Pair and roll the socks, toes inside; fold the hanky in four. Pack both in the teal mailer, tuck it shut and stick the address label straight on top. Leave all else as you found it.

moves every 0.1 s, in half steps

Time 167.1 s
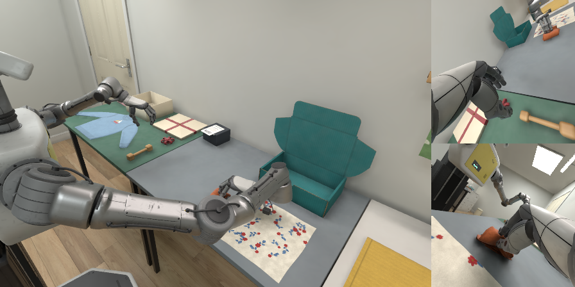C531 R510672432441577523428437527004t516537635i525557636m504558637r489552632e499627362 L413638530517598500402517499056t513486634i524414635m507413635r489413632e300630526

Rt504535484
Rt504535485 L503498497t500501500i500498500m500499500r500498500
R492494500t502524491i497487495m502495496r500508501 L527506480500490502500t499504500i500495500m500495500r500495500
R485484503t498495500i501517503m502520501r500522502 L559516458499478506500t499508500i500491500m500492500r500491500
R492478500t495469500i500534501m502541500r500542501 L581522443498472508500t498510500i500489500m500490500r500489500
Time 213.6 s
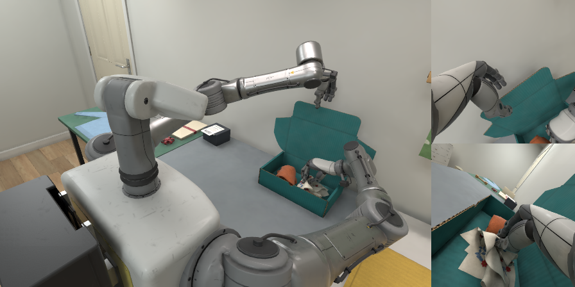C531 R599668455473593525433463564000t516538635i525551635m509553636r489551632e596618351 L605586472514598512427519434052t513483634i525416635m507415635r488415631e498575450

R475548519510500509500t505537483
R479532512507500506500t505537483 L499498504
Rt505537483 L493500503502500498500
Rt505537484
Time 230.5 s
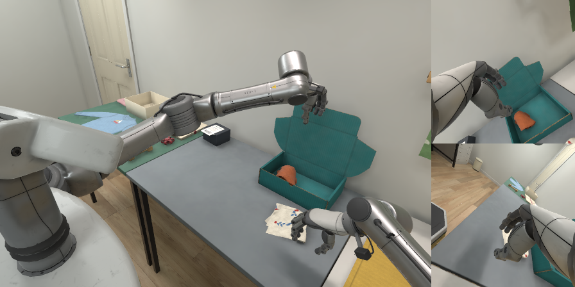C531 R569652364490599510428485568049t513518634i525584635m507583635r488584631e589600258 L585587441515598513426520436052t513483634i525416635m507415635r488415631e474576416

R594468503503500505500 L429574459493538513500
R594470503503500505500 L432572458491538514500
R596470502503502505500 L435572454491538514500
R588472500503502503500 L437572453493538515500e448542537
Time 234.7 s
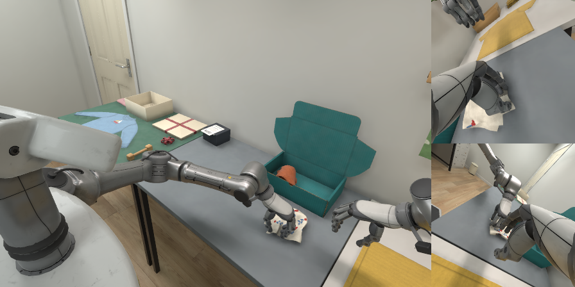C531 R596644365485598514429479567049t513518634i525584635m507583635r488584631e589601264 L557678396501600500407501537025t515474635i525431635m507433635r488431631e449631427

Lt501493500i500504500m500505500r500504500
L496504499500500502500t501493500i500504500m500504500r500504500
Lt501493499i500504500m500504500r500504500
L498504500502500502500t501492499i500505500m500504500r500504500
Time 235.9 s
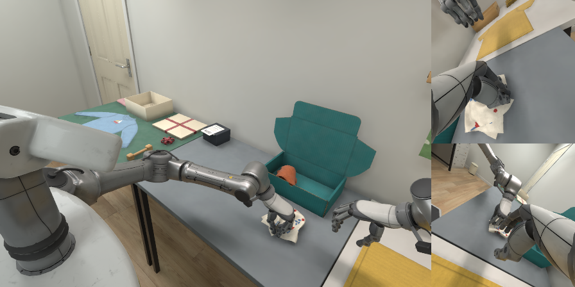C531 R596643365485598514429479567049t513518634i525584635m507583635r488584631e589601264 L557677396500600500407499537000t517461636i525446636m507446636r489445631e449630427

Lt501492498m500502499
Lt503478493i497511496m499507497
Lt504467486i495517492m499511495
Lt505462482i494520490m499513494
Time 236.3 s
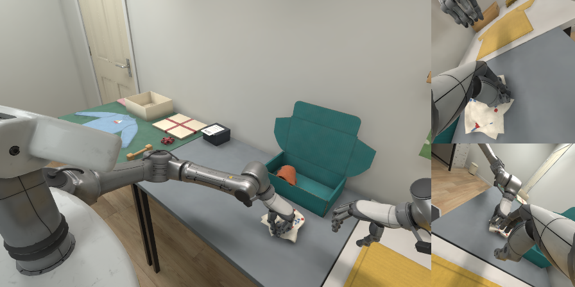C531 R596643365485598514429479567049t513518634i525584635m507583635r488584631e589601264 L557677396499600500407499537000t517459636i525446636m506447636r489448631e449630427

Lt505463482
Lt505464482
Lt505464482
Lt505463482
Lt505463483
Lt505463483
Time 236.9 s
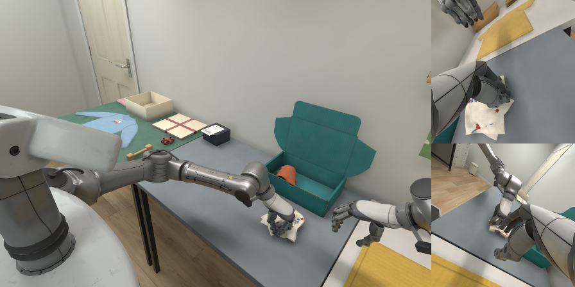C531 R596643365485598514429479567049t513518634i525584635m507583635r488584631e589601264 L557677396499600500407499537000t517459635i525447635m506448636r489448631e449630427

L496492501t505463483
L496462501t505463483
L497432505498500498500t505463483
L494416509499500496500t505464483
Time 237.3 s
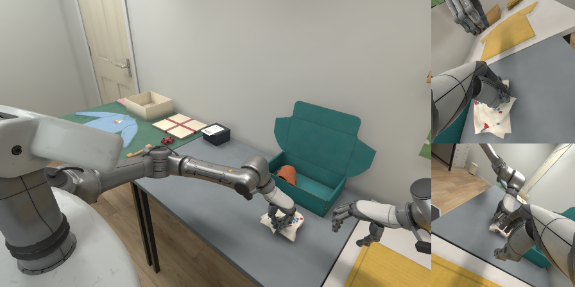C531 R596644365485598514429479567049t513518634i525584635m507583635r488584631e589601264 L557671396500600500407500537000t517459635i525447635m506448636r489448631e449627429

L490414516497502493500t505464483
L485414531496506491500t505464483
L480412543493508486500t505464483
L477410548491508484500t505464483
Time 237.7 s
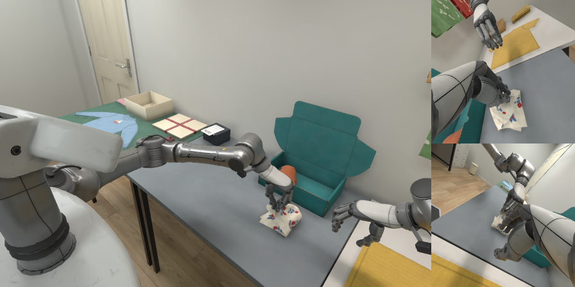C531 R596644365485598514429479567049t513518634i525584635m507583635r488584631e589601263 L555651403508600497409509541000t517459635i525447635m506448636r489448631e445619433

L478424542493506486500t505464483
L488458524495504493500t505464483
L496486507t505464483
Lt505464483
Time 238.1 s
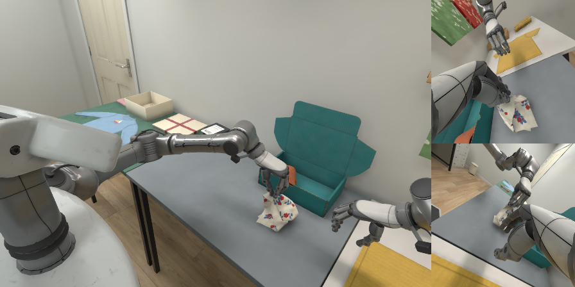C531 R596643365485598514429479567049t513518634i525584635m507583635r488584631e589601263 L553643407513599494411514542000t517459635i525447635m506448636r489448631e440616436

Lt505464483
Lt505464483
Lt505464483
L494500499t505464483
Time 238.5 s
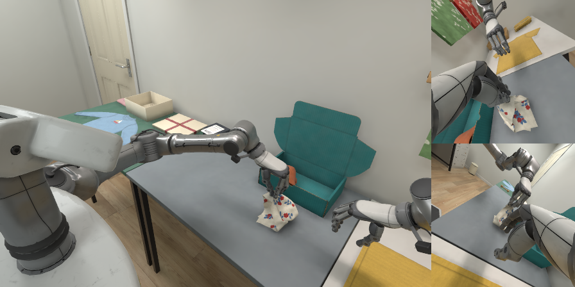C531 R596643365485598514429479567049t513518634i525584635m507583635r488584631e589601263 L553643407513599494411514542000t517459635i525447635m506448636r489448631e440616436

Lt505464483
Lt505464483
Lt505464483
Lt505464483
L496496501t505464483
L486466507498502498500t505464483
L473428512497504493500t505464483
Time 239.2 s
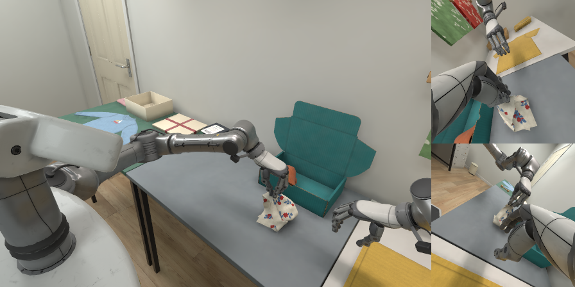C531 R596644365485598514429479567049t513518634i525584635m507583635r488584631e589601263 L552641408513599493411515543000t517459635i525447635m506448636r489448631e439615437

L463402518496506491500t505464483e473456518
L461400518496508491500t505464483e476452517
L463398518494508492500t505464483
L463398518494506492500t505464483
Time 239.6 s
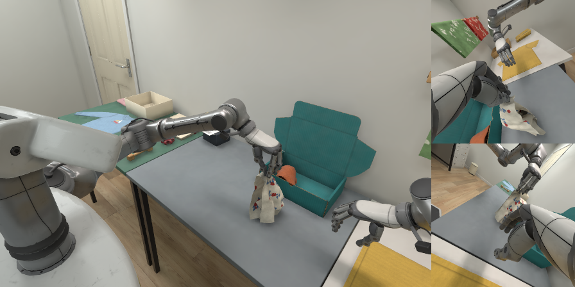C531 R596643365485598514429479567049t513518634i525584635m507583635r488584631e589601263 L545622411519598490414522546000t517458635i525447635m506447636r489448631e433606440

L463398520494506492500t505464483
L463400518496506491500t505464483
L463400518496508491500t505464483
L463400518494508492500t505464483
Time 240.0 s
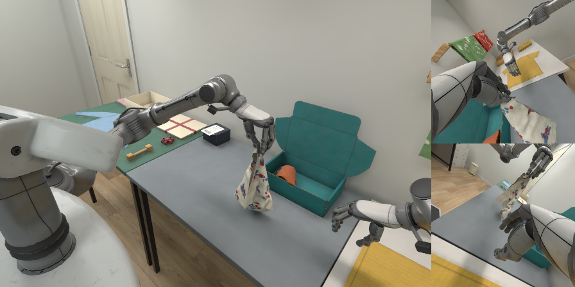C531 R596643365485598514429479567049t513518634i525584635m507583635r488584631e589601263 L538601415525596486418529549000t517458635i525447635m506447636r489448631e428598442

L463400518494506492500t505464483
L463402518495506493500t505464483
L475432513497504495500t505464483
L487470503t505464483e498484500
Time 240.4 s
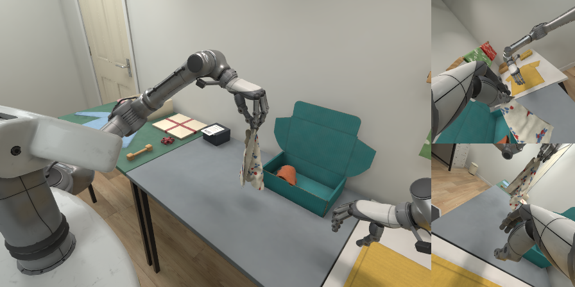C531 R596643365485598514429479567049t513518634i525584635m507583635r488584631e589601263 L532583418529594482422534552000t517458635i525447635m506448636r489448631e426591443

Lt505464483
L498500500t505464483
Lt505465483
Lt505465483
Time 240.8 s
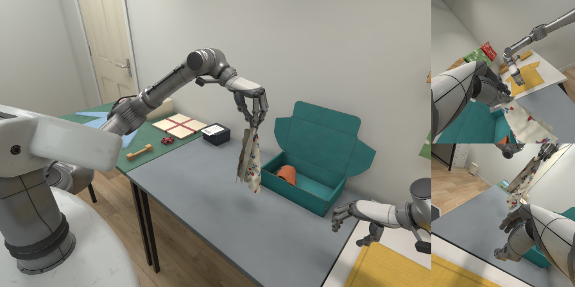C531 R596644365485598514429479567049t513518634i525584635m507583635r488584631e589601264 L532582418529594481421534552000t517458635i525446636m506447636r489448631e425590443

Lt505465483
L498498498t505465483
Lt505464483
L498498500t505465483
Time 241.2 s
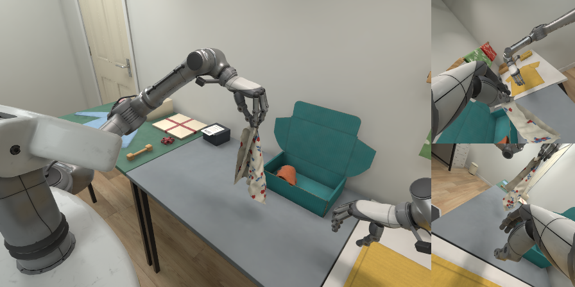C531 R596643365485598514429479567049t513518634i525584635m507583635r488584631e589601263 L532582418529594481421534552000t517458635i525446636m506447636r489448631e425590443

Lt505465483
Lt505465483
Lt505465483
Lt505465483
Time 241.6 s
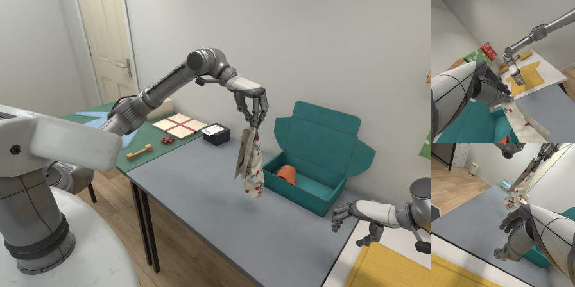C531 R596643365485598514429479567049t513518634i525584635m507583635r488584631e589601263 L532582418529594481421534552000t517458635i525446636m506447636r489448631e425590443

Lt505465483
Lt505465483
Lt505465483
Lt505465483
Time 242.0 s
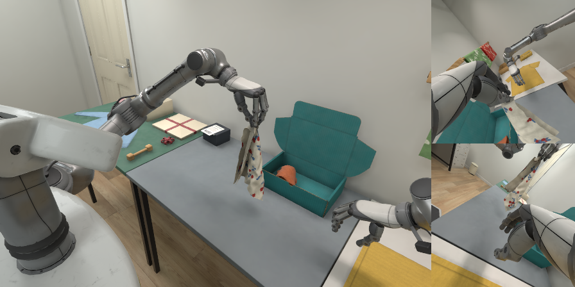C531 R596643365485598514429479567049t513518634i525584635m507583635r488584631e589601263 L532582418529594481421534552000t517458635i525446636m506447636r489448631e425590443

Lt505465483
Lt505465483
Lt505465483
Lt505465483
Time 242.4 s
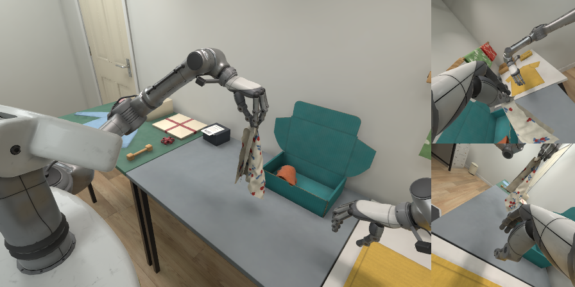C531 R596643365485598514429479567049t513518634i525584635m507583635r488584631e589601263 L532582418529594481421534552000t517458635i525446636m506447636r489448631e425590443

Lt505465483
Lt505465483
Lt505465483
Lt505465483
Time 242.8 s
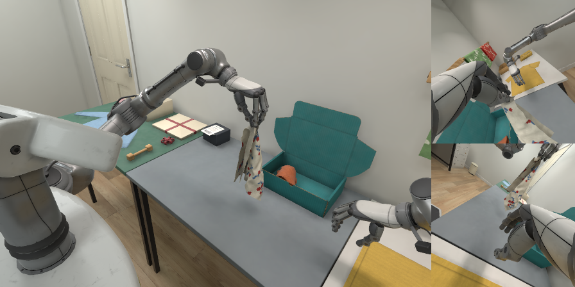C531 R596643365485598514429479567049t513518634i525584635m507583635r488584631e589601263 L532582418529594481421534552000t517458635i525446636m506447636r489448631e425590443

Lt505465483
Lt505465483
Lt505465483
Lt505465483
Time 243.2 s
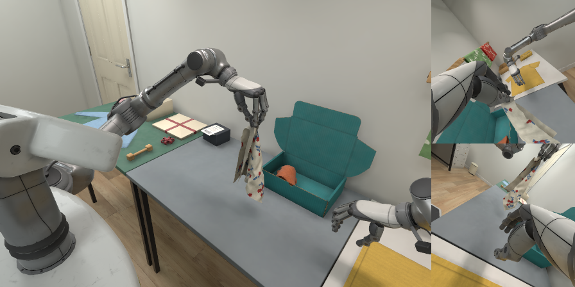C531 R596643365485598514429479567049t513518634i525584635m507583635r488584631e589601263 L532582418529594481421534552000t517458635i525446636m506447636r489448631e425590443

Lt505465483
Lt505465483
Lt505465483
Lt505465483
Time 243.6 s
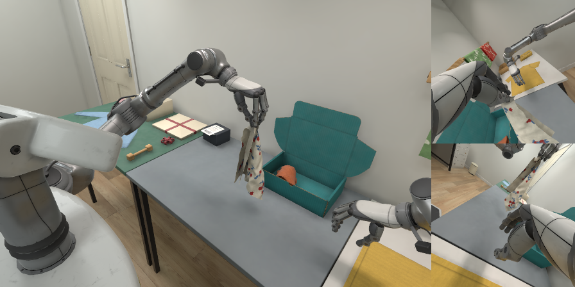C531 R596643365485598514429479567049t513518634i525584635m507583635r488584631e589601263 L532582418529594481421534552000t517458635i525446636m506447636r489448631e425590443

Lt505465483
Lt505465483
Lt505465483
Lt505465483
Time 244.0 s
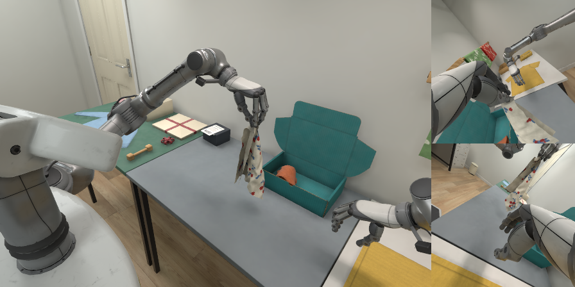C531 R596643365485598514429479567049t513518634i525584635m507583635r488584631e589601263 L532582418529594481421534552000t517458635i525446636m506447636r489448631e425590443

Lt505465483
Lt505465483
Lt505465483
Lt505465483
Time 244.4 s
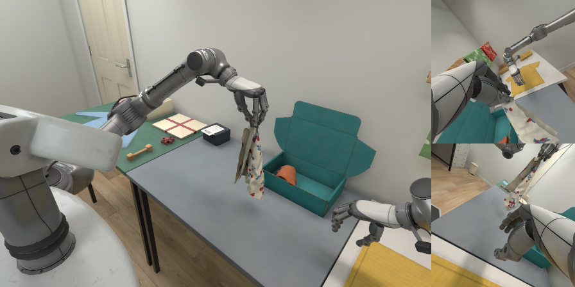C531 R596643365485598514429479567049t513518634i525584635m507583635r488584631e589601263 L532582418529594481421534552000t517458635i525446636m506447636r489448631e425590443

Lt505465483
Lt505465483
Lt505465483
Lt505465483
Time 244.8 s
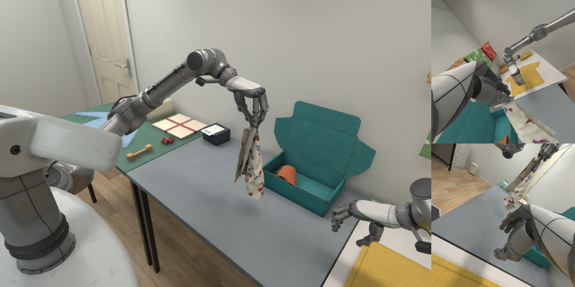C531 R596643365485598514429479567049t513518634i525584635m507583635r488584631e589601263 L532582418529594481421534552000t517458635i525446636m506447636r489448631e425590443

Lt505465483
Lt505465483
Lt505465483
Lt505465483
Lt505465483
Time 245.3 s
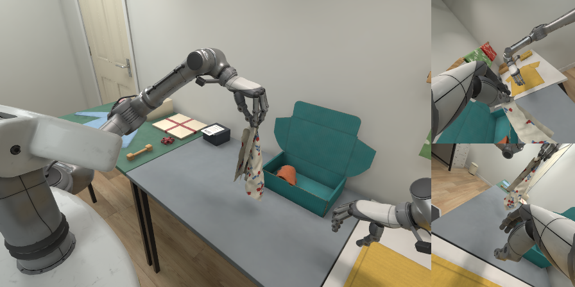C531 R596643365485598514429479567049t513518634i525584635m507583635r488584631e589601263 L532582418529594481421534552000t517458635i525446636m506447636r489448631e425590443

R490494500500500498500t500501500i500498500m500498500r500498500 Lt505465483
R457482507506494491500t501505500i500495500m500494500r500495500 Lt505465483
R421468513514490485500t501508500i500491500m500491500r500492500e500484484 Lt505465483
R399462518517486481500t502511500i500489500m500490500r500490500e500476484 Lt505465483
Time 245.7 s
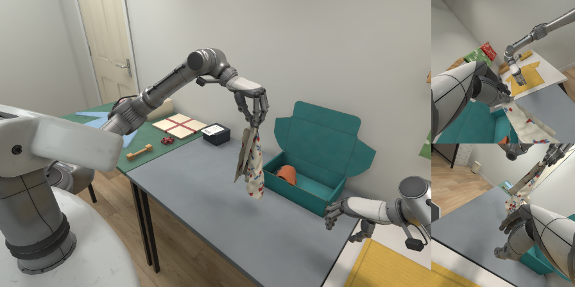C531 R589641366490598518426480564041t514522634i525579636m507578636r488580631e589599261 L532582418528594481421534552000t517458635i525446636m506447636r489448631e425590443

R397460517517486479500t501509500i500495500m500495500r500495500 Lt505465483
R397462517517486481500t500503500i500495500m500496500r500495500 Lt505465483
R399462518517486481500t500502500 Lt505465483
R399462518519484482500t500503499i500496499m500497499 Lt505465483
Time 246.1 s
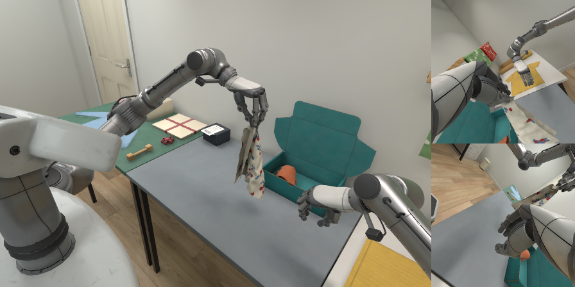C531 R569633371502596529417485554026t515529634i525571636m507571636r489572631e589594258 L532582418529594481421534552000t517458635i525446636m506448636r489448631e425590443

R401462520519484482500t500499500i500499500m500499500 Lt505465483
R406466524517486481500t500501500i500499500m500499500 Lt505465483
R411470529517486481500t500505499i499497499m500498499e503492542 Lt505465483
R420476535516488483500t500500501i500501500m500501500e502492546 Lt505465483
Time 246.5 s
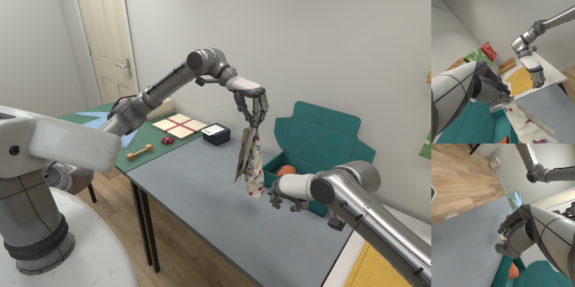C531 R550626376512591540410492544022t515531634i525569635m507570635r489572631e589592264 L532582418529594481421534552000t517458635i525446636m506448636r489448631e425590443

R427480541515490487500t500500501m500501500 Lt505465483
R436484547512492491500 Lt505465483
R443484553512492492500 Lt505465483
R448492556512494492500 Lt505465483
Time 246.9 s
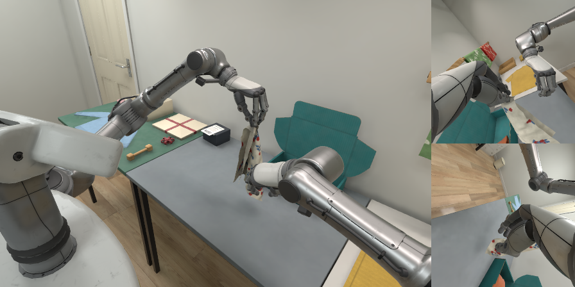C531 R538622385516586548408496538024t515531635i525571635m507571635r489572631e589592276 L532582418529594481421534552000t517458635i525446636m506448636r489448631e426591443

R454496559512494492500 Lt505465483
R457496562512494492500 Lt505465483
R459498564512496491500 L498498498t505465483
R459498564512496491500 Lt505465483
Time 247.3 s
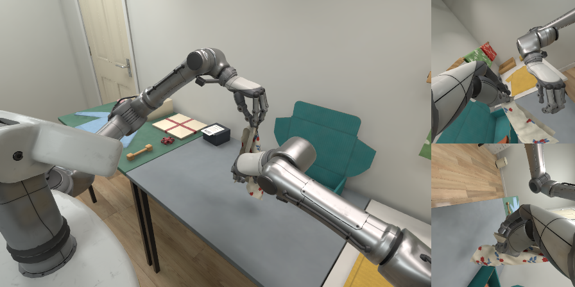C531 R528621400519581556406498534024t515531635i525571635m507571635r489572631e587595292 L532582418529594481421534552000t517458635i525446636m506448636r489448631e426591443

R461498561512496492500 Lt505465483
R477498538 Lt505465483
R493498513504498499500 Lt505465483
R500498498 Lt505465483
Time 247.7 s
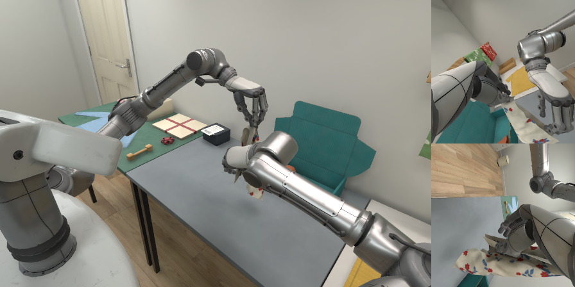C531 R523621409520577561405500532024t515531635i525571635m507571635r489572631e584596301 L532582419529594481421534552000t517458635i525446636m506448636r489448631e426591443

Lt505465483
Lt505465483
Lt505465483
R500500498 Lt505465483
